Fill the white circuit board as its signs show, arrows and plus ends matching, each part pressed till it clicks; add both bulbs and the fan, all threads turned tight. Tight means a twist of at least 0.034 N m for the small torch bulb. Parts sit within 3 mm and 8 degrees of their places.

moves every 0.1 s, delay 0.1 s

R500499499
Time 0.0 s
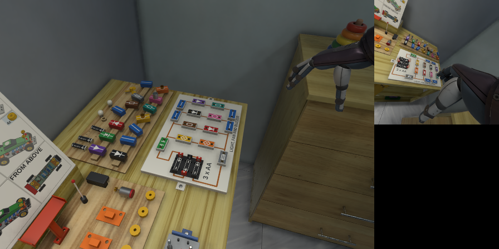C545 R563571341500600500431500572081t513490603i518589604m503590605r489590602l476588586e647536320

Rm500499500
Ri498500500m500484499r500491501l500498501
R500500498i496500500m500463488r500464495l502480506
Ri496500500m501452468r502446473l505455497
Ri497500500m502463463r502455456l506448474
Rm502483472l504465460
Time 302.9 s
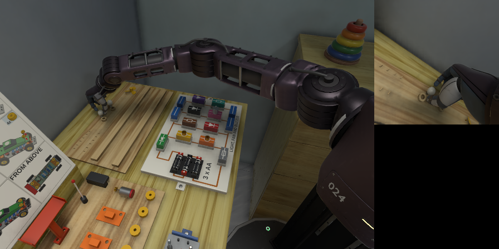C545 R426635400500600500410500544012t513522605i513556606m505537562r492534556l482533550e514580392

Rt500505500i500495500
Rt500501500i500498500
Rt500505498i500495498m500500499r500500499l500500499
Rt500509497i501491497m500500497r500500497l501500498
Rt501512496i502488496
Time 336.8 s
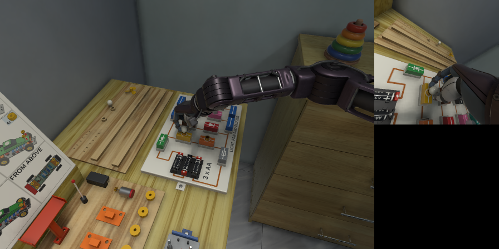C545 R499627372500600500429500571000t503532604i523547605m506538558r491535551l482534546e584578363

R501500499t511508498i495492496
Rt510509497
Rt510510496i495490495
Rt510511495i496489495
Ri496488495
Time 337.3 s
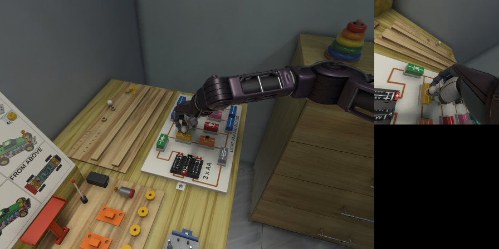C545 R499627372500600500429500571004t508528605i519551605m506538558r491535551l482534546e584578363

Rt509513495
Ri498487496
Rt503500500i498501500
Rt501497500i498504500
Rt500495500i499505500
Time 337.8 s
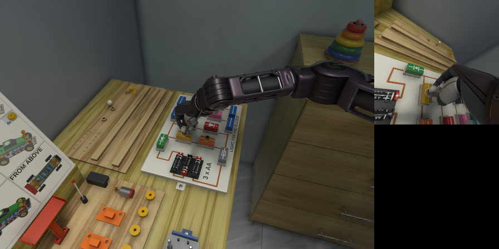C545 R499627372500600500429500571007t514526604i513553606m506538558r491535551l482534546e584578363

Rt497497500i502503500
Rt492499500i507501500
Rt488503500i511497500
Rt488506500i511494500
Rt494507499i506493499
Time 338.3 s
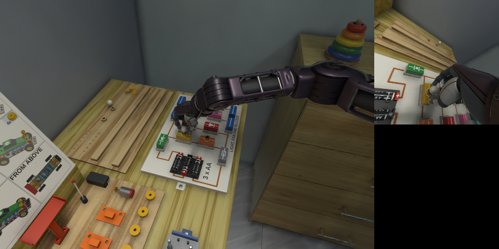C545 R499627372500600500429500571010t505524605i521556606m506538558r491535551l482534546e584578363

Rt502510499i499490498
Rt509513498i494487497
Rt510512498i494488496
Rt511508499i495491497
hold
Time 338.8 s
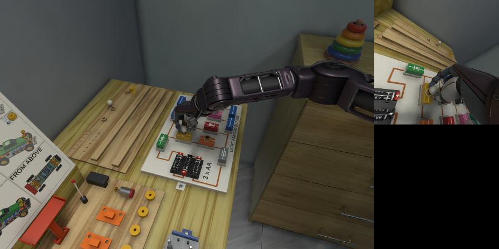C545 R499627372500600500429500571000t503532604i523548605m506538558r491535551l482534546e584578363

Rt511508497i495491496
Rt511509496
Rt511511496i495490495
Rt510512495
Ri496488495
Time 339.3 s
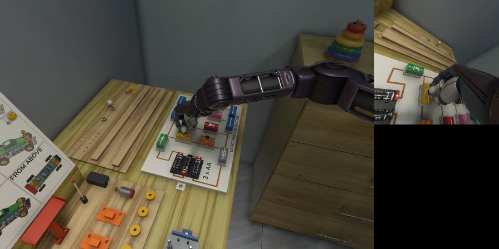C545 R499627372500600500429500571004t509528605i518551605m506538558r491535551l482534546e584578363

hold
Rt506514495
Rt501498500i498502500
Rt501496500i499505500
Rt498496500i500505500
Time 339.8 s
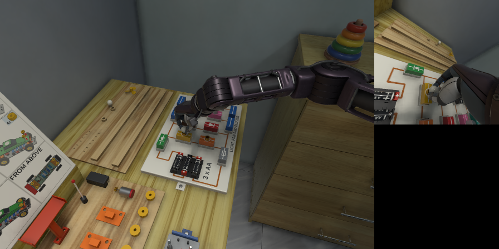C545 R499627372500600500429500571008t514526604i513553605m506538558r491535551l482534546e584578363

Rt494498500i505502500
Rt489501500i510499500
Rt487505500i512495500
Rt491507500i508494500
Rt499509499i502492499
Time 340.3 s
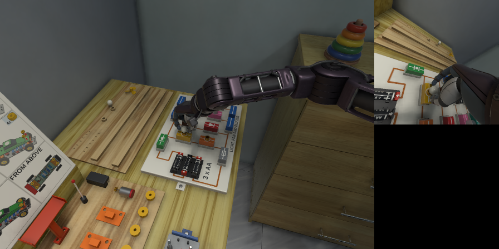C545 R499627372500600500429500571008t502525605i524554605m506538558r491535551l482534546e584578363

Rt507512498i496488497
Rt511513498i494487496
Rt511507499i495491497
Ri495492497
Rt511508497i495491496
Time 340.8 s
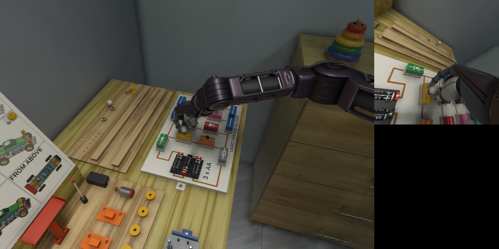C545 R499627372500600500429500571000t504531605i523548605m506538558r491535551l482534546e584578363

Ri495491496
Rt511510496i495490495
hold
Rt510512496i496489496
Ri497488496
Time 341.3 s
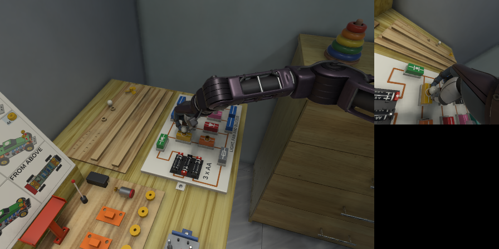C545 R499627372500600500429500571004t508528604i518551605m506538558r491535551l482534546e584578363

Rt510513495
Rt506498500i497502500
Rt507495500i498505500
Rt506495500
Rt500497500i503503500
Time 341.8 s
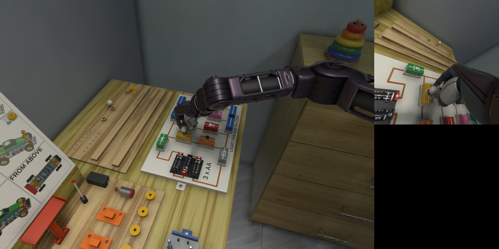C545 R499627372500600500429500571009t512525604i513555605m506538558r491535551l482534546e584578363

Rt492500500i508500500
Rt488504500i512496500
Rt488506500i510495500
Rt495508500i504493499
Rt504511499i497490498
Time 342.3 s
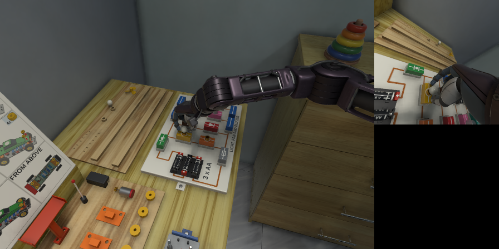C545 R499627372500600500429500571007t501526604i525553606m506538558r491535551l482534546e584578363

Rt510513498i494487496
Rt512508499
hold
Rt510507498i495491497
Rt510508497i494491496
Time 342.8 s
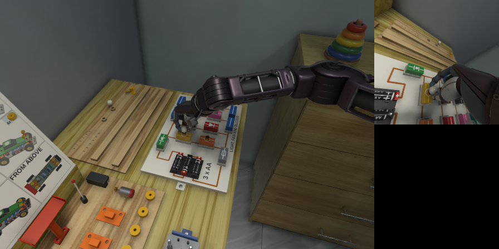C545 R499627372500600500429500571000t504531604i523548605m506538558r491535551l482534546e584578363

Rt511509497
Rt512510496i495490495
hold
R502499500i496490496
Rt514511496
Rt511511497
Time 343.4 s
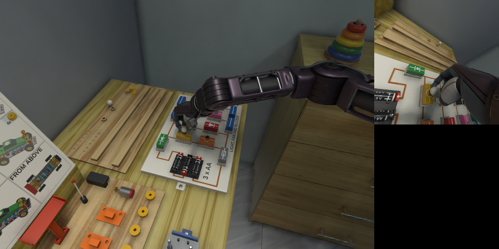C545 R498627372500600500429500570002t503529603i516550605m506538558r491535551l482534546e584578363

Rt512505499i499495498
Rt512497501i498504500
Rt513493501i498507500
Rt510494501
hold
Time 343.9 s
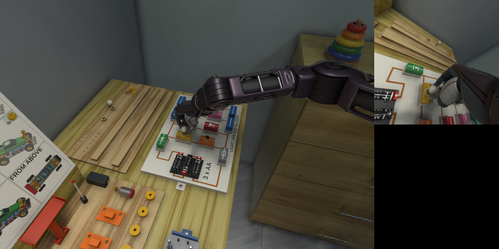C545 R499627372500600500429500571011t513524604i513556605m506538558r491535551l482534546e584578363

Rt500499500
Ri501501500
Ri500499500
Ri500500501m500500502r500499502l500499502
Rt499499501r500498503l501499503
Rt499498501i500501501
Ri500501500m499500501r500500502
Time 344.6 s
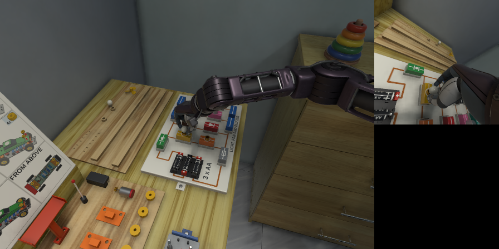C545 R499627372500600500429500571013t513522604i513557606m506538560r491533554l482533549e584578363

R500497499m499500501l500500501
R501492499
R501486500t500499500i500501500r500500501
R503479506500501501500m500499501
R505474515500503500500
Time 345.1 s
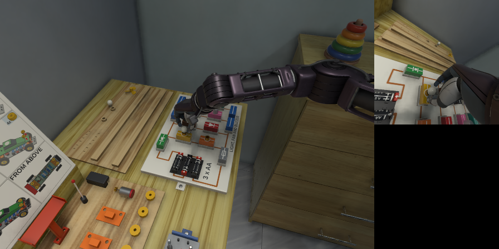C545 R499623372500600500429500571015t513521605i513558606m505538561r492534555l482533550e584577363

R507476521500504500500
R507481521500504500500m500499501
R505489514
hold
R501499500501501500500
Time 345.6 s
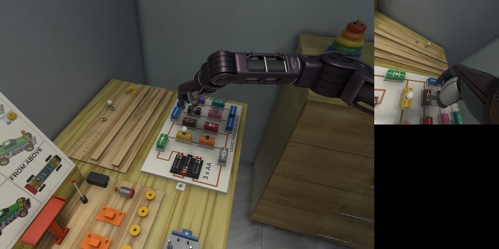C545 R502614381500600500433500574015t513520605i513559606m505536563r492534556l482533550e586575365

hold
hold
hold
B503496502
B508489505
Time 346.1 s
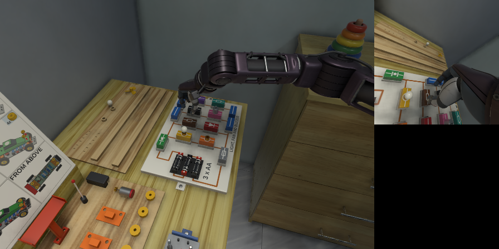C545 R502614381500600501434499575015t513520605i513559606m505536563r492534556l482533550e585575365

B516478510
B523468515
B530459519
R498501500 B535453522
B538450523
